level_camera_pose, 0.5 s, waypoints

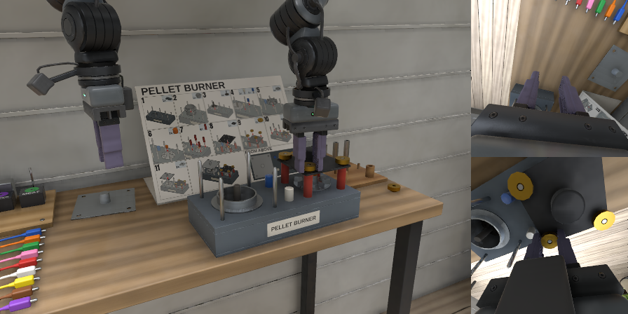R 139 244 686, 0 100 1, 98 0 20, 28. L -218 186 587, 0 100 0, -51 0 86, 36. Base. Camera 373, -1 31 95, 100 3 0
R535561421500600501598500520028 L446546397500600500449500586036 B500500500

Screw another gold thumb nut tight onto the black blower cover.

R534561421500600501599500510019 L445546397
